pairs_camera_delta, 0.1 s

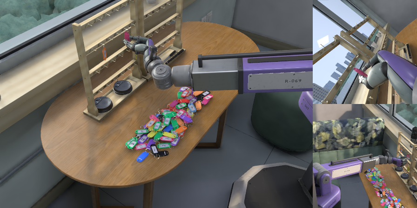R -104 -242 1155, -89 -37 27, 45 -60 66, 1, tips 15 33 122, 16 63 122, 7 37 86, -9 32 78, -18 32 71. Camera 837, 0 -74 -67

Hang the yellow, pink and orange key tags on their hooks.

grip=-1 thumb thumb_x=+0 thumb_y=-1 thumb_z=+0 index index_x=+0 index_y=-2 index_z=-1 middle middle_x=+0 middle_y=+0 middle_z=+0 ring ring_x=+0 ring_y=+0 ring_z=-1 little little_x=+1 little_y=+1 little_z=+0
